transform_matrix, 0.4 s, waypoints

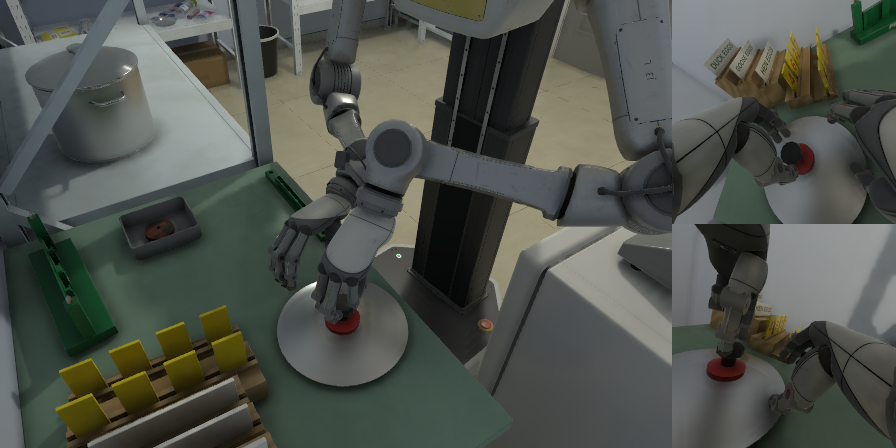R 551 168 887, 47 34 -81, 87 -7 48, 61, tips 12 13 134, 25 90 136, 6 89 135, -11 90 131. L 547 255 923, -1 -1 -100, -95 -32 1, 47, tips 13 -19 134, 26 -82 136, 6 -82 135, -11 -43 71. Base. Camera 841 613 1476, -46 -59 -66, -78 62 0
right matrix: -0.110 0.873 0.475 0.551 0.936 -0.070 0.345 0.168 0.334 0.482 -0.810 0.887; gripper: 0.061; thumb: 0.012 0.013 0.134; index: 0.025 0.090 0.136; middle: 0.006 0.089 0.135; ring: -0.011 0.090 0.131
left matrix: 0.318 -0.948 -0.005 0.547 -0.948 -0.318 -0.011 0.255 0.009 0.008 -1.000 0.923; gripper: 0.047; thumb: 0.013 -0.019 0.134; index: 0.026 -0.082 0.136; middle: 0.006 -0.082 0.135; ring: -0.011 -0.043 0.071
base: 0.000 0.000 0.000

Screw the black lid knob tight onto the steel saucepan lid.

right matrix: -0.107 0.872 0.477 0.551 0.935 -0.075 0.347 0.167 0.338 0.483 -0.808 0.883; gripper: 0.069; thumb: 0.011 0.004 0.134
left matrix: 0.608 -0.794 -0.004 0.547 -0.794 -0.608 0.002 0.256 -0.004 0.002 -1.000 0.908; ring: -0.011 -0.044 0.071
